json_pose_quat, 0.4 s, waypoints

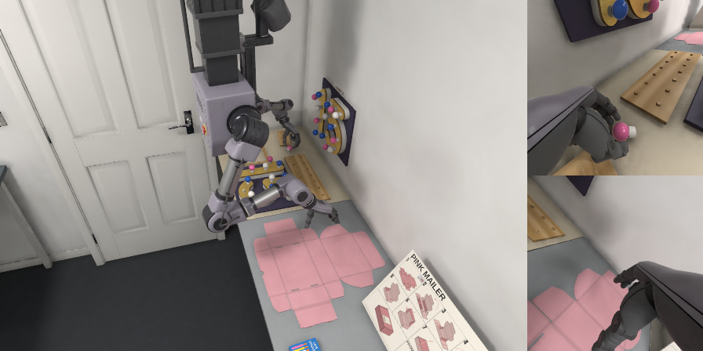R 294 -303 964, 1 -11 -99, 100 8 0, 96, tips 15 -12 123, 26 105 124, 5 106 125, -16 106 122, -40 102 103. L 463 434 829, -31 -33 -89, -83 55 8, 38, tips 15 -20 125, 23 -73 126, 5 -74 125, -11 -40 66, -27 -38 60. Base. Camera -250 -1246 2082, 24 74 -63, 95 -32 -2
{"right": {"position": [0.294, -0.303, 0.964], "rotation": [0.041, 0.678, 0.733, -0.040], "gripper": 0.096, "thumb": [0.015, -0.012, 0.123], "index": [0.026, 0.105, 0.124], "middle": [0.005, 0.106, 0.125], "ring": [-0.016, 0.106, 0.122], "little": [-0.040, 0.102, 0.103]}, "left": {"position": [0.463, 0.434, 0.829], "rotation": [0.222, 0.470, -0.851, 0.074], "gripper": 0.038, "thumb": [0.015, -0.020, 0.125], "index": [0.023, -0.073, 0.126], "middle": [0.005, -0.074, 0.125], "ring": [-0.011, -0.040, 0.066], "little": [-0.027, -0.038, 0.060]}, "base": [0.000, 0.000, 0.000]}

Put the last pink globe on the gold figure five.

{"right": {"position": [0.295, -0.303, 0.965]}, "left": {"position": [0.460, 0.431, 0.822], "rotation": [0.220, 0.470, -0.851, 0.074], "gripper": 0.021, "thumb": [0.015, -0.029, 0.125], "index": [0.022, -0.063, 0.126], "middle": [0.005, -0.065, 0.125], "ring": [-0.012, -0.040, 0.065], "little": [-0.027, -0.038, 0.059]}, "base": [0.000, 0.000, -0.001]}
